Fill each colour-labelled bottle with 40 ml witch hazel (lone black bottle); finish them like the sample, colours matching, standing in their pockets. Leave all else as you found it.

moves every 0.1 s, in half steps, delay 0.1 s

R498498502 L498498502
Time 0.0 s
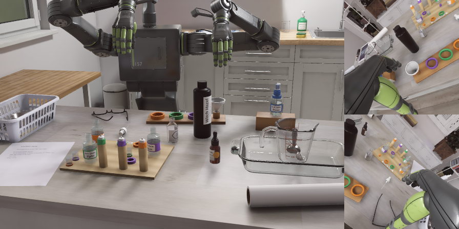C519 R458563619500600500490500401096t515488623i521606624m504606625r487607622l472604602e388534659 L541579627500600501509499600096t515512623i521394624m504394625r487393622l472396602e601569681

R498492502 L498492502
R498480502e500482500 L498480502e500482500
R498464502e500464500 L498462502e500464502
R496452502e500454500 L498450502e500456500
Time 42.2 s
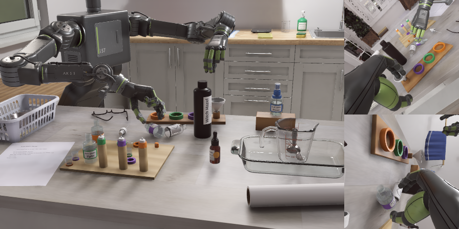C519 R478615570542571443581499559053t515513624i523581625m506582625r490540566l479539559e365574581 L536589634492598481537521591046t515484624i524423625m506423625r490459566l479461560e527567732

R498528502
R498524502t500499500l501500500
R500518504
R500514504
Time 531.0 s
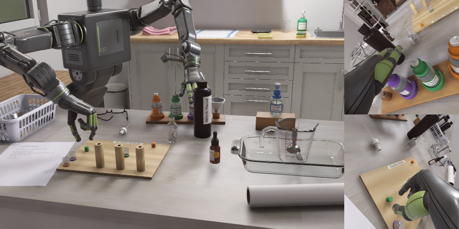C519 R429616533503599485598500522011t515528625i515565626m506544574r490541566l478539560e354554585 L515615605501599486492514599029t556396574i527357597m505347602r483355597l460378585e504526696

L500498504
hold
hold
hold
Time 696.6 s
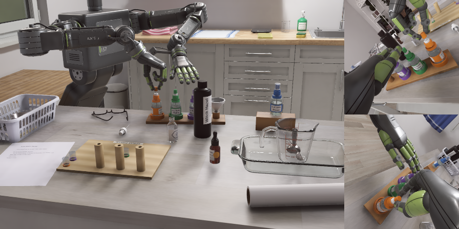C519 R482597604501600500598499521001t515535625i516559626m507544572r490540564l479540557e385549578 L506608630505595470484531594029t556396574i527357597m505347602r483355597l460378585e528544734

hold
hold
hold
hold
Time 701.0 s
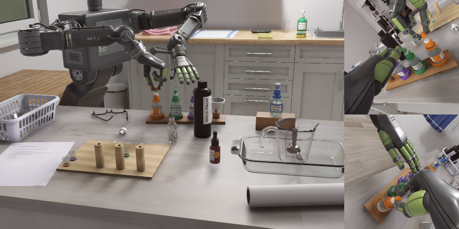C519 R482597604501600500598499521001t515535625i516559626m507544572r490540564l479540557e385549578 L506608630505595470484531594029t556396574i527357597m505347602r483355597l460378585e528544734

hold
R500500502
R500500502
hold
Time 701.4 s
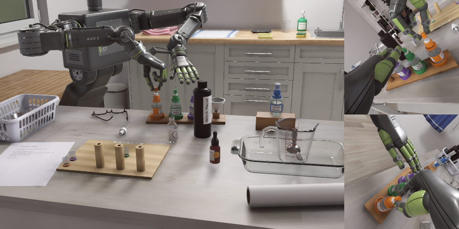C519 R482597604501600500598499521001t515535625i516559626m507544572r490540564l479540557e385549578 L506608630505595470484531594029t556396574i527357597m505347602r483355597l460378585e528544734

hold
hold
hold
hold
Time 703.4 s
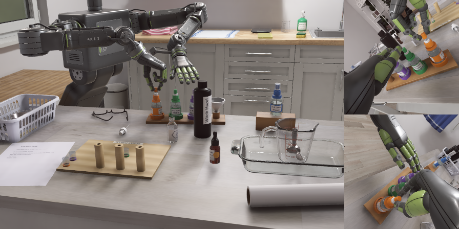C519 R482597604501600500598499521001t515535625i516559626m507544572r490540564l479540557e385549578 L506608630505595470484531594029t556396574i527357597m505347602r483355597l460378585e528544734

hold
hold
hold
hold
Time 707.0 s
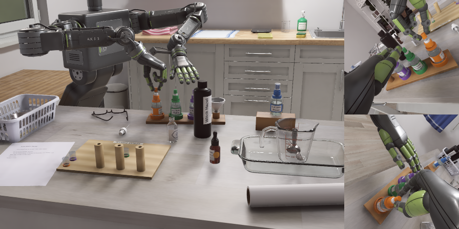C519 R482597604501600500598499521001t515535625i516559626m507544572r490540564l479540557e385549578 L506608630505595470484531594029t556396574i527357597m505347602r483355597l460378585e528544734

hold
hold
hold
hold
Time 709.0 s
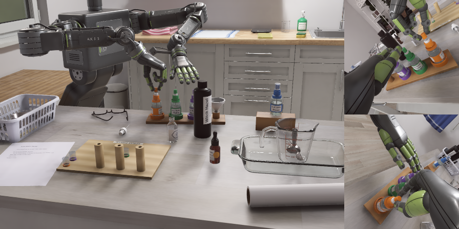C519 R482597604501600500598499521001t515535625i516559626m507544572r490540564l479540557e385549578 L506608630505595470484531594029t556396574i527357597m505347602r483355597l460378585e528544734

hold
hold
hold
hold
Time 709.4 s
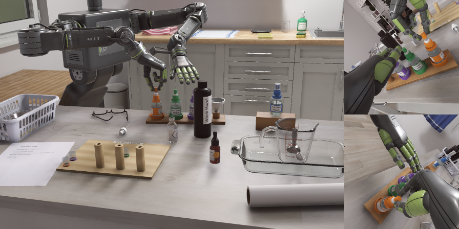C519 R482597604501600500598499521001t515535625i516559626m507544572r490540564l479540557e385549578 L506608630505595470484531594029t556396574i527357597m505347602r483355597l460378585e528544734

hold
hold
hold
hold
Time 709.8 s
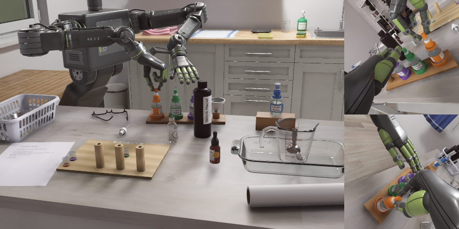C519 R482597604501600500598499521001t515535625i516559626m507544572r490540564l479540557e385549578 L506608630505595470484531594029t556396574i527357597m505347602r483355597l460378585e528544734

hold
hold
hold
hold
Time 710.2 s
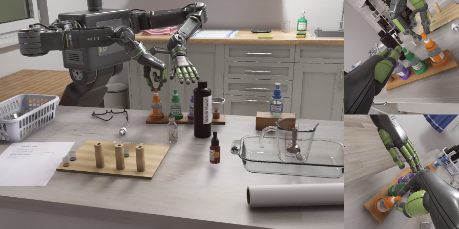C519 R482597604501600500598499521001t515535625i516559626m507544572r490540564l479540557e385549578 L506608630505595470484531594029t556396574i527357597m505347602r483355597l460378585e528544734

hold
hold
hold
hold
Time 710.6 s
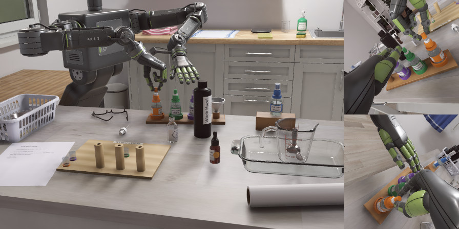C519 R482597604501600500598499521001t515535625i516559626m507544572r490540564l479540557e385549578 L506608630505595470484531594029t556396574i527357597m505347602r483355597l460378585e528544734

hold
hold
hold
hold
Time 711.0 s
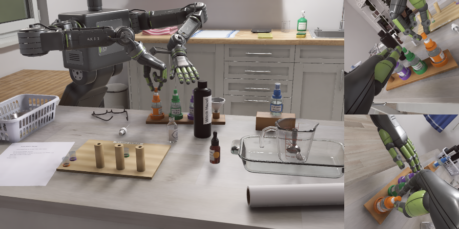C519 R482597604501600500598499521001t515535625i516559626m507544572r490540564l479540557e385549578 L506608630505595470484531594029t556396574i527357597m505347602r483355597l460378585e528544734

hold
hold
hold
hold
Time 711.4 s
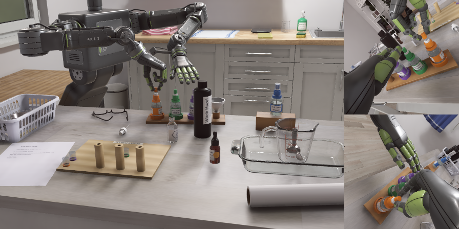C519 R482597604501600500598499521001t515535625i516559626m507544572r490540564l479540557e385549578 L506608630505595470484531594029t556396574i527357597m505347602r483355597l460378585e528544734

hold
hold
hold
hold
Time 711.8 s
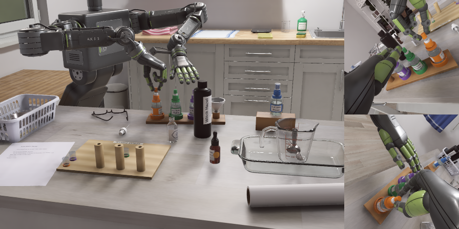C519 R482597604501600500598499521001t515535625i516559626m507544572r490540564l479540557e385549578 L506608630505595470484531594029t556396574i527357597m505347602r483355597l460378585e528544734

hold
hold
hold
hold
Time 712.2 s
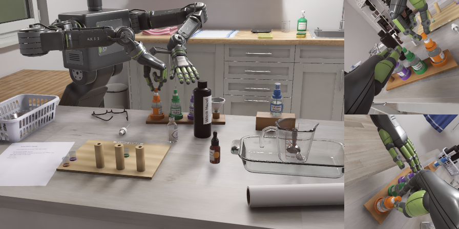C519 R482597604501600500598499521001t515535625i516559626m507544572r490540564l479540557e385549578 L506608630505595470484531594029t556396574i527357597m505347602r483355597l460378585e528544734

hold
hold
hold
hold
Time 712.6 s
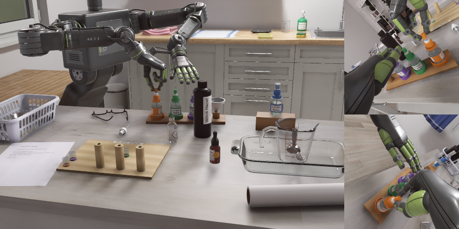C519 R482597604501600500598499521001t515535625i516559626m507544572r490540564l479540557e385549578 L506608630505595470484531594029t556396574i527357597m505347602r483355597l460378585e528544734

Rt500501500i500499500
Rt500499500i500501500
Rt500497500i500503500
Rt500495500i499504500
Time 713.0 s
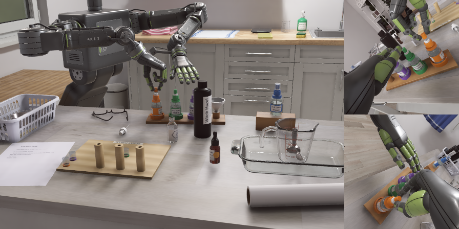C519 R482597604501600500598499521002t515534625i515560626m507544572r490540564l479540557e385549578 L506608630505595470484531594029t556396574i527357597m505347602r483355597l460378585e528544734

Rt500494500i499506500m500500501r500500501l500500501
Ri499504500
Rm500500502r500500502l500500501
Rl500499501
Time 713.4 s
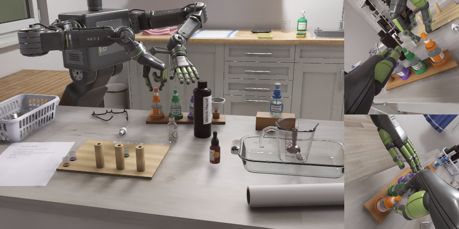C519 R482597604501600500598499521011t515529625i515565626m507544573r490540565l479540558e385549578 L506608630505595470484531594029t556396574i527357597m505347602r483355597l460378585e528544734

hold
hold
hold
hold
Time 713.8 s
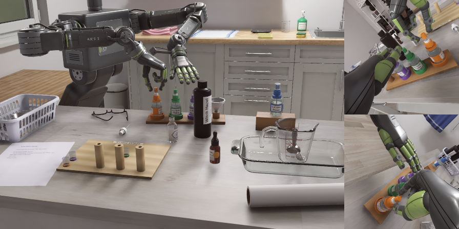C519 R482597604501600500598499521012t515528625i515566626m507544574r490540566l479539559e385549578 L506608630505595470484531594029t556396574i527357597m505347602r483355597l460378585e528544734

hold
hold
hold
hold
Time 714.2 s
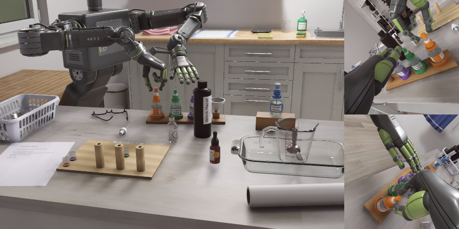C519 R482597604501600500598499521012t515528625i515566626m507544574r490540566l479539559e385549578 L506608630505595470484531594029t556396574i527357597m505347602r483355597l460378585e528544734

hold
hold
hold
hold
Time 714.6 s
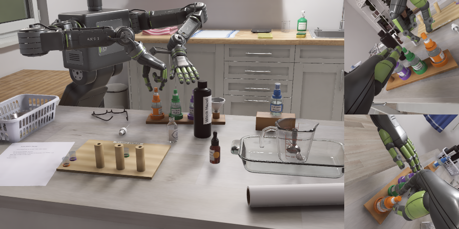C519 R482597604501600500598499521012t515528625i515566626m507544574r490540566l479539559e385549578 L506608630505595470484531594029t556396574i527357597m505347602r483355597l460378585e528544734

hold
hold
hold
hold
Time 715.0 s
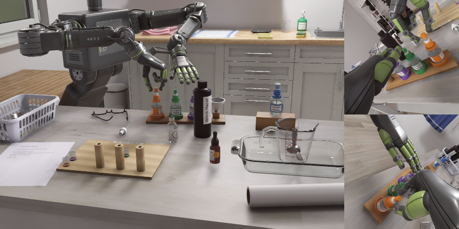C519 R482597604501600500598499521012t515528625i515566626m507544574r490540566l479539559e385549578 L506608630505595470484531594029t556396574i527357597m505347602r483355597l460378585e528544734

hold
hold
hold
hold
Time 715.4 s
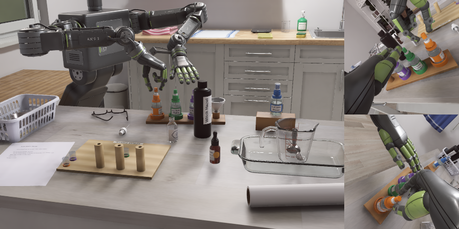C519 R482597604501600500598499521012t515528625i515566626m507544574r490540566l479539559e385549578 L506608630505595470484531594029t556396574i527357597m505347602r483355597l460378585e528544734

hold
hold
hold
hold
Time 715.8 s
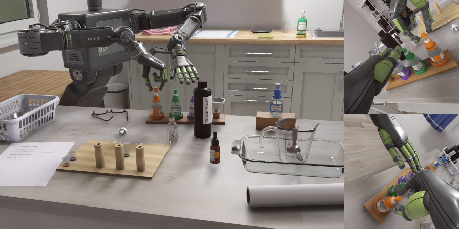C519 R482597604501600500598499521012t515528625i515566626m507544574r490540566l479539559e385549578 L506608630505595470484531594029t556396574i527357597m505347602r483355597l460378585e528544734

hold
hold
hold
hold
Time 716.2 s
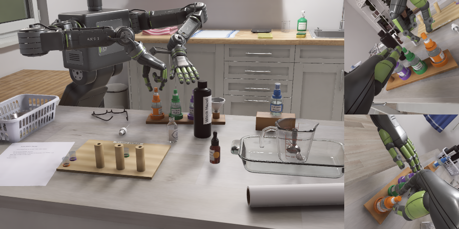C519 R482597604501600500598499521012t515528625i515566626m507544574r490540566l479539559e385549578 L506608630505595470484531594029t556396574i527357597m505347602r483355597l460378585e528544734

hold
hold
hold
hold
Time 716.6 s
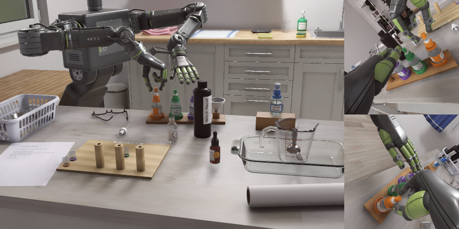C519 R482597604501600500598499521012t515528625i515566626m507544574r490540566l479539559e385549578 L506608630505595470484531594029t556396574i527357597m505347602r483355597l460378585e528544734

hold
hold
hold
hold
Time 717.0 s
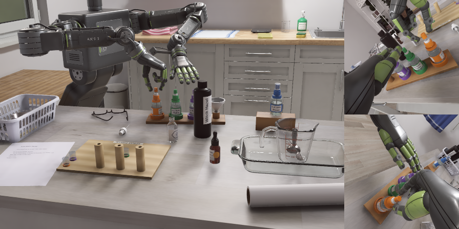C519 R482597604501600500598499521012t515528625i515566626m507544574r490540566l479539559e385549578 L506608630505595470484531594029t556396574i527357597m505347602r483355597l460378585e528544734

hold
hold
hold
hold
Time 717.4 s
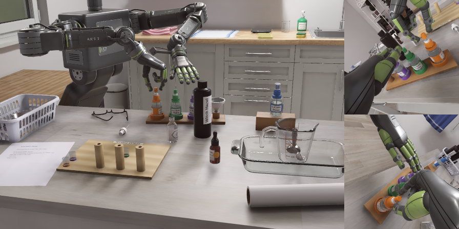C519 R482597604501600500598499521012t515528625i515566626m507544574r490540566l479539559e385549578 L506608630505595470484531594029t556396574i527357597m505347602r483355597l460378585e528544734

hold
hold
hold
hold
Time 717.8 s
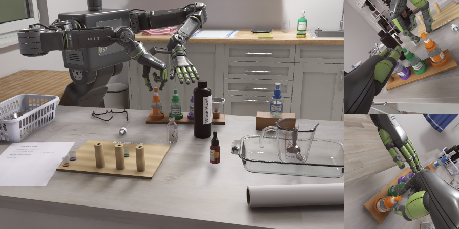C519 R482597604501600500598499521012t515528625i515566626m507544574r490540566l479539559e385549578 L506608630505595470484531594029t556396574i527357597m505347602r483355597l460378585e528544734

hold
hold
hold
hold
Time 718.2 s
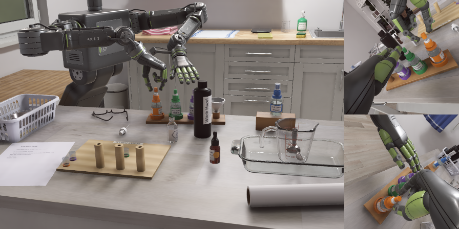C519 R482597604501600500598499521012t515528625i515566626m507544574r490540566l479539559e385549578 L506608630505595470484531594029t556396574i527357597m505347602r483355597l460378585e528544734

hold
hold
hold
hold
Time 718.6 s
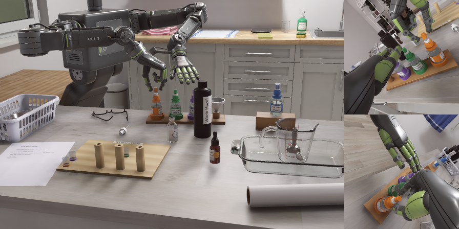C519 R482597604501600500598499521012t515528625i515566626m507544574r490540566l479539559e385549578 L506608630505595470484531594029t556396574i527357597m505347602r483355597l460378585e528544734

hold
hold
hold
hold
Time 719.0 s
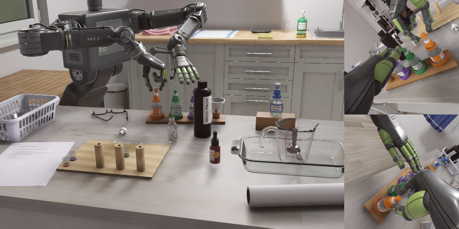C519 R482597604501600500598499521012t515528625i515566626m507544574r490540566l479539559e385549578 L506608630505595470484531594029t556396574i527357597m505347602r483355597l460378585e528544734

hold
hold
hold
hold
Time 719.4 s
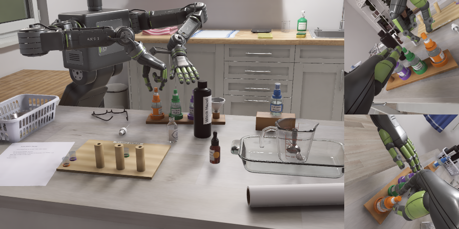C519 R482597604501600500598499521012t515528625i515566626m507544574r490540566l479539559e385549578 L506608630505595470484531594029t556396574i527357597m505347602r483355597l460378585e528544734

hold
hold
hold
hold
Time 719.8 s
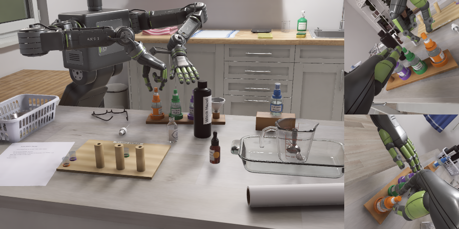C519 R482597604501600500598499521012t515528625i515566626m507544574r490540566l479539559e385549578 L506608630505595470484531594029t556396574i527357597m505347602r483355597l460378585e528544734

R499496504500498500500
R499488504
R498476502
R500460502
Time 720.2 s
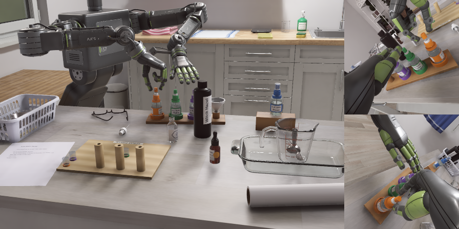C519 R482597604501600501597499522012t515528625i515566626m507544574r490540566l479539559e385549578 L506608630505595470484531594029t556396574i527357597m505347602r483355597l460378585e528544734

R500450502
R499456504
R498470502
R500484502
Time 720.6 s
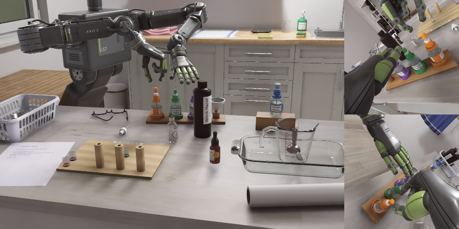C519 R482588604501600501597499522012t515528625i515566626m507544574r490540566l479539559e385547579 L506608630505595470484531594029t556396574i527357597m505347602r483355597l460378585e528544734

hold
hold
R498498502
hold
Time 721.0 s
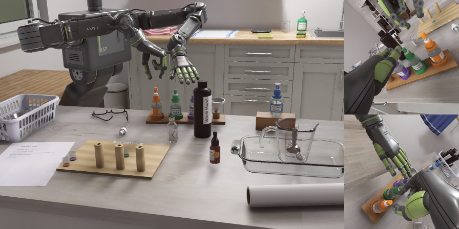C519 R482586604501600501597499522012t515528625i515566626m507544574r490540566l479539559e386546579 L506608630505595470484531594029t556396574i527357597m505347602r483355597l460378585e528544734

hold
hold
hold
Ri500501500
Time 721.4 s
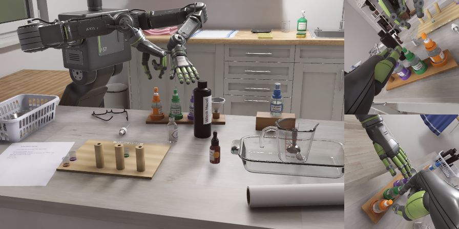C519 R482586604501600501597499522012t515528625i515566626m507544574r490540566l479539559e386546579 L506608630505595470484531594029t556396574i527357597m505347602r483355597l460378585e528544734

Rt500492501i500510502m499500510
Rt500478502i502523502m498508530
Rt500467500i505533500m496539547
Rt500468497i505528497m499557539
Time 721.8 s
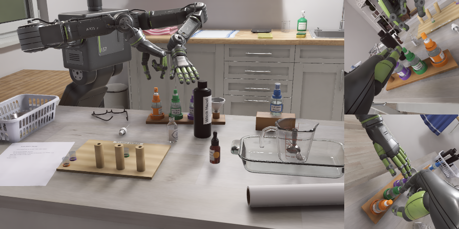C519 R482586604501600501597499522025t515520626i515576628m506544586r490540566l479539559e386546579 L506608630505595470484531594029t556396574i527357597m505347602r483355597l460378585e528544734

Ri507518496m502548519
Rm503530503
hold
hold
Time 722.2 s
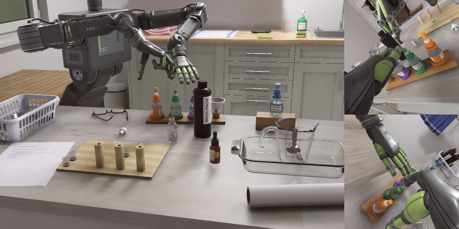C519 R482586604501600501597499522096t515489623i522603625m506600625r490540566l479539559e386546579 L506608630505595470484531594029t556396574i527357597m505347602r483355597l460378585e528544734

Rm500502500
hold
hold
hold
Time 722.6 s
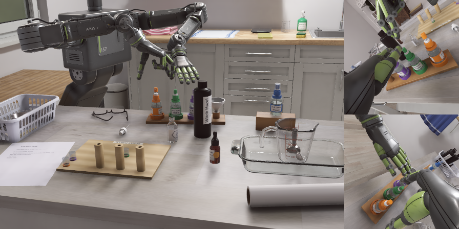C519 R482586604501600501597499522096t515488623i523601626m506606625r490540566l479539559e386546579 L506608630505595470484531594029t556396574i527357597m505347602r483355597l460378585e528544734

hold
hold
hold
hold
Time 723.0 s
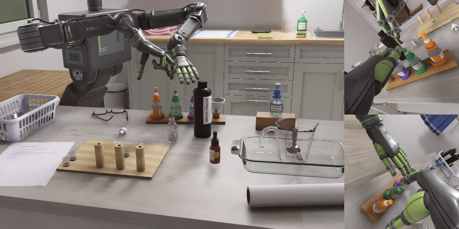C519 R482586604501600501597499522096t515488623i523601626m506606625r490540566l479539559e386546579 L506608630505595470484531594029t556396574i527357597m505347602r483355597l460378585e528544734

R493500493498502500500t500506501i501496500m500492500e494494501 L491492495502502500500
R483506480t500511501i501491500m500488500 L480486486504504500500
R469512459500504500500t500515501m500488500 L465478474506506499500
R455518441500506500500t500513500i500496498m500488500 L451476460510510501500e474452439
